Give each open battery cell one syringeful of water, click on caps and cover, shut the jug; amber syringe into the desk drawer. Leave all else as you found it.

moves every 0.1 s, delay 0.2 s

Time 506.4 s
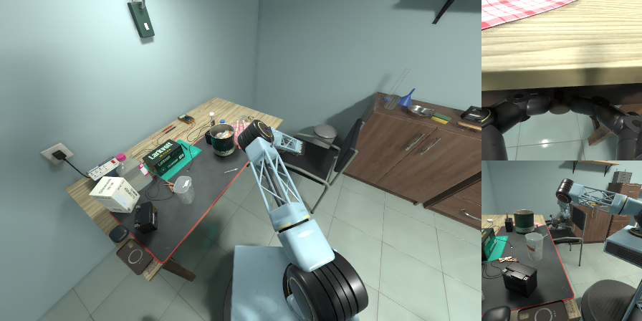C548 R544706471433547557565500576021t500474657i530613667m500519659r470603673e516606375 E502548

R501500500i500492505r500496502
R507500496500497499500
R514500491499497497500i500492505r500496501
R522500486498497496500i500492505
R525500484497498497500t500512494i500492505m500481490r500498501
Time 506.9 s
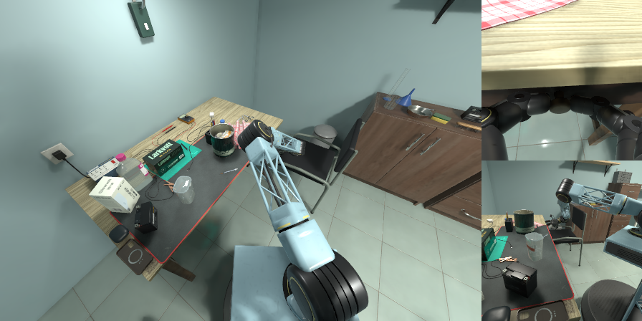C548 R545706471432547557564500577020t500475658i530609669m500518659r470597675e516605376 E502548

R528500482497499497500
R528500482497499497500e508499502
R527500483497499496500i500497502e506502502
R528500483496498496500e509502503
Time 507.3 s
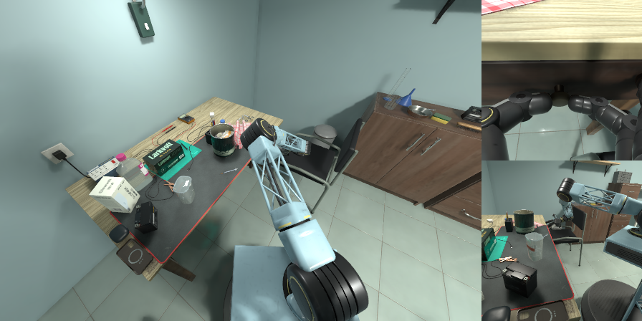C548 R554706465434552554563499578018t500476659i530603673m500518661r470595676e519604376 E502548

R527501483496498496500i500498501e510501503
R527501483497499497500i500499500e510502503
R528501483497499496500e510503503
R528501483496498496500t500513492i500497502e510503503
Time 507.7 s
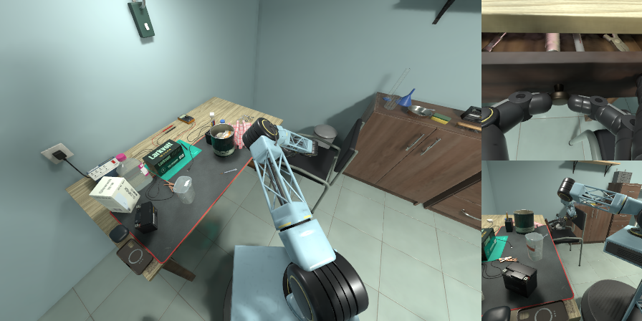C548 R563706459436557552563499578018t500476659i530604673m500517661r470595677e521604377 E502548

R528501483496499496500i500495503e511502503
R528501483496499497500e511503503
R528501483497499497500i500497501e511503503
R527501483497498496500e510504503
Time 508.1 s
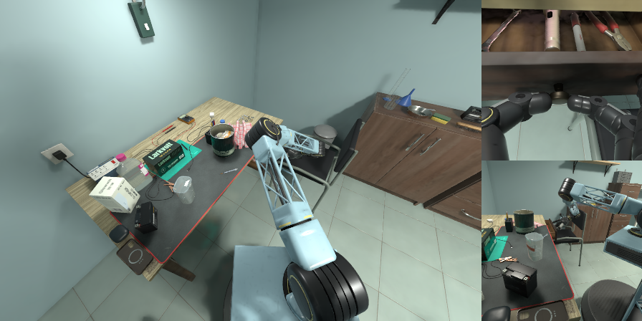C548 R573706452440562550563499577018t500475659i530604673m500517661r470595677e524604377 E502548

R527501483496498496500i500496502e511504503
R527501484496498496500i500494503e512504503
R527501484497498497500e512504503
R525501485497499497500
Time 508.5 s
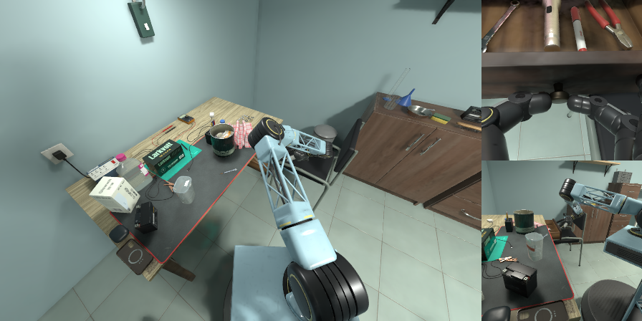C548 R582706446442566548563499578018t500475660i530604672m500517661r470595677e527605378 E502548

R522501487497499497500t500514491i500494503m500484490
R517501490
R512501494498498498500
hold
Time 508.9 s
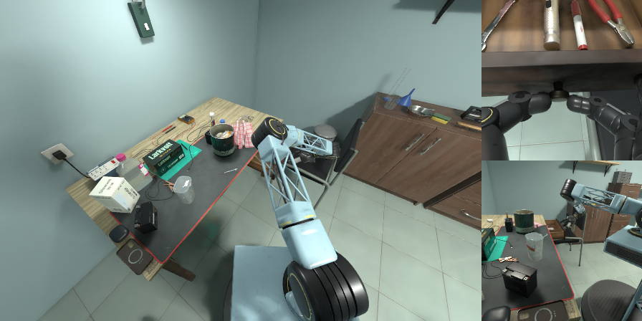C548 R590706441445570546563499577018t500475660i530602673m500516660r470595677e531605379 E502548

hold
hold
R500500500500500500500
hold
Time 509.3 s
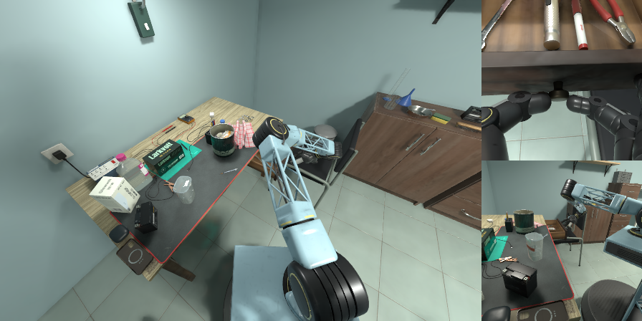C548 R592706440445571545563499578018t500475660i530602673m500516660r470595677e531605379 E502548

hold
Rt500515490i500495502m500484491
R500500500500500500500
hold
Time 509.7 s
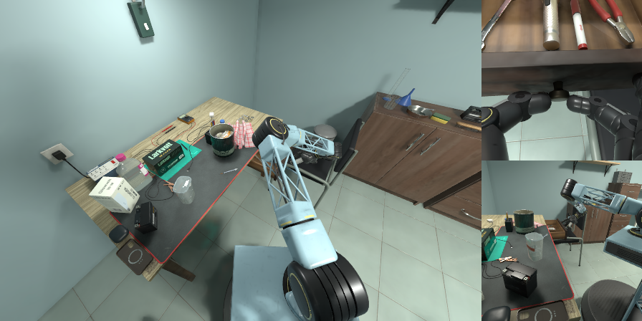C548 R592706440446570546564499577018t500475660i530600674m500516660r470595677e530605379 E502548

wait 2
Rt500512493m500487493
Rt500505498i500499501m500495498
Rt500499500i500500501m500500501
Ri500499500m500501500
Rt500499500i500500499
Rt500498500m500502500
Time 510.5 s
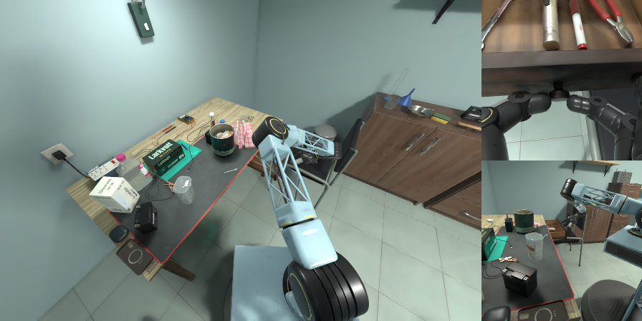C548 R592706440446570546564499577019t500474660i530599675m500517661r470595677e530604379 E502548

Rt500496500i500499500m500503500
Rt500493499i500504498m500508500r500509496
Rt500493499i500514493m500510500r500517491
Rt500497499i500517490r500517490
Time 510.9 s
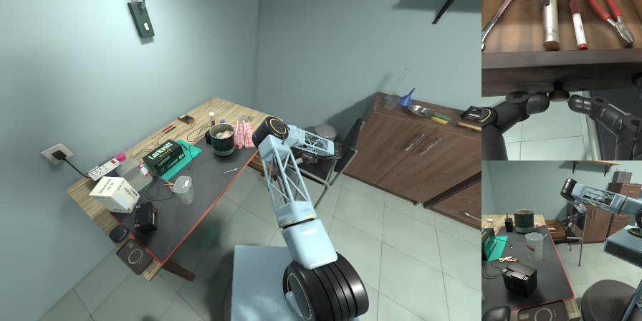C548 R592706440446570546564499577027t500471659i530600673m500520661r470597676e530605379 E502548

Rt500501499i500520486r500514491
Ri500512490r500512491
Ri500507494r500510492
R501500500i500502498
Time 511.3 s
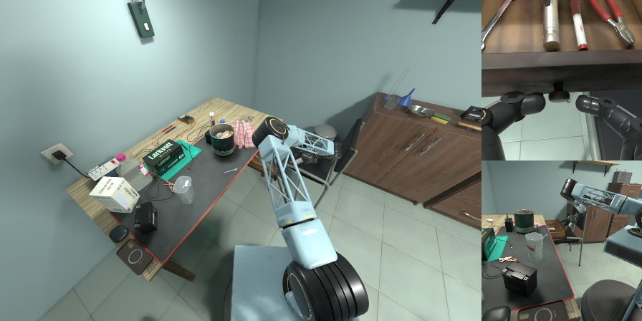C548 R591706440446570546564499577036t500468658i530623659m500528661r470618663e530605379 E502548

Ri500505496r500505496
Rr500504496
R499500500i500502498
hold
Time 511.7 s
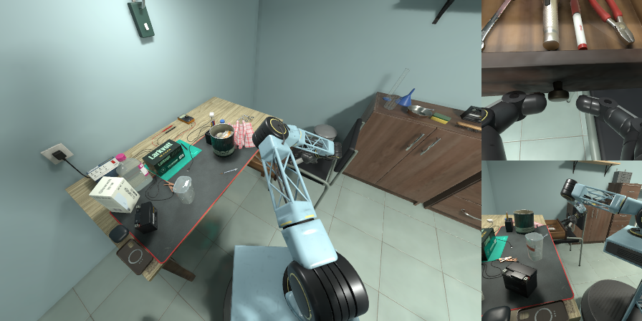C548 R592706440446570546564499577036t500469658i530624657m500528661r470623659e530605379 E502548

hold
hold
R505491497499498500500t500503500m500496499
R510481495t500505500m500494499
R510473495499498499500t500505500e502488498
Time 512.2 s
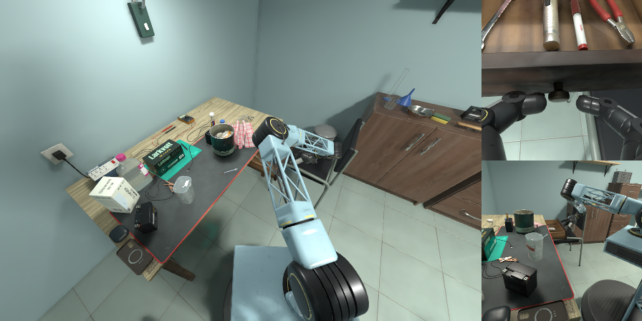C548 R592705439445571545563499578035t500470658i530624657m500528660r470625657e531604379 E502548

R503470496498499498500t500504500m500495500e491484495
R496463496496500496500t500503500e482479492
R493454495495500494500t500503500e476472488
R490447495494500493500t500500499m500498499r500500501e471470485
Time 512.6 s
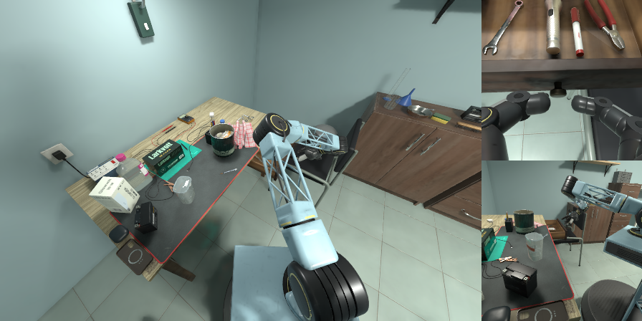C548 R594693437447573542562500578023t500475658i530624657m500521660r470625657e529597377 E502548

R489445496493499493500t500503498i500496503m500493497r500495504e471470483
R490448496494499493500t500502500i500500499m500501500r500499501e475474484
R492457496495499494500t500502499i500499500m500498499r500499500e480481487
R494468497496500496500t500500501i500503498m500503502r500505496
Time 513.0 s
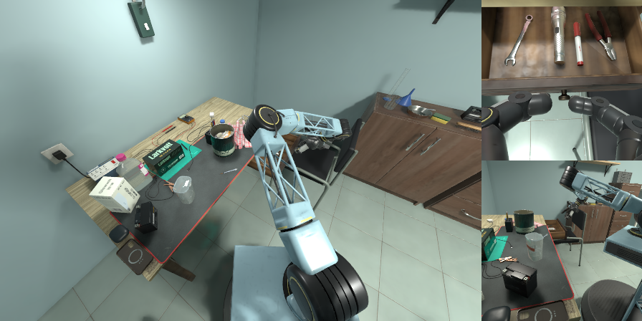C548 R590672435455582536562500578017t500477657i530622659m500517658r470620661e517585371 E502548

R496478498497500497500i500501499m500502501
R498489500i500501499r500503497
R499496500r500504496
hold
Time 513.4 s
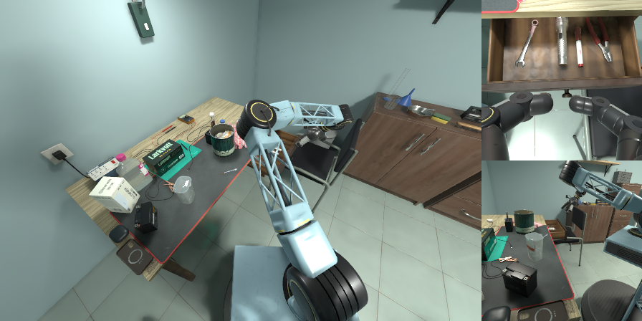C548 R589662435459585533562500578019t500477658i530624657m500520660r470622660e513581367 E502548

hold
hold
hold
R496494498499495500500
R491489497499489499500
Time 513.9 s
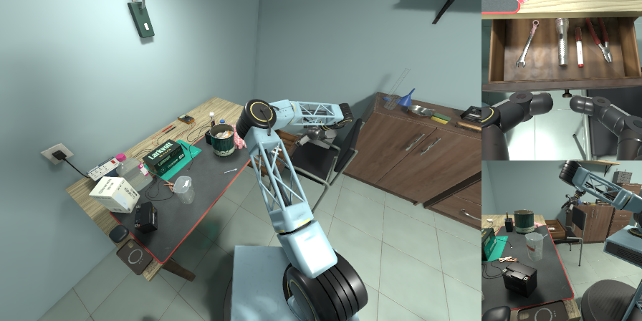C548 R589662434459585532562500578020t500477658i530624657m500520660r470621660e513581367 E502548

R487487496499482498500e504484494
R483490495498475497500e507480493
R481491494498470496500e510474491
R478492493499467495500e504481492
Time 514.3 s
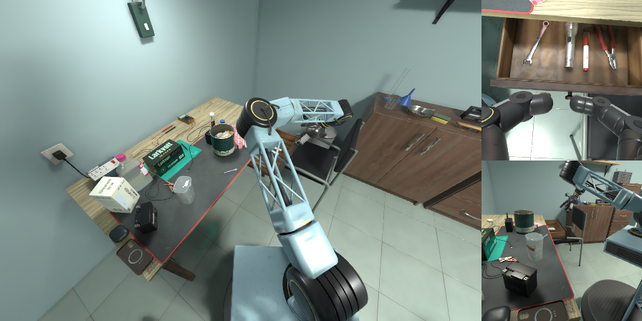C548 R585658433455586524547500588020t500477658i530624657m500520660r470621660e515575365 E502548

R475493493499465495500e500482491
R474494492499465495500e499481489
R473495492500465496500e502472484
R473496491501465496500r500505496e505466480
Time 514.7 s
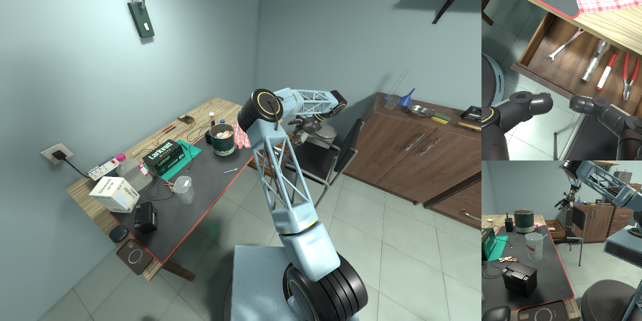C548 R575656430455589501502500600020t500477658i530624657m500520660r470621660e515567361 E502548

R472497491501465495500e507462477
R472497491502465495500r500503497e508462476
R471497490503466496500e509464475
R471498490503466496500e509467475
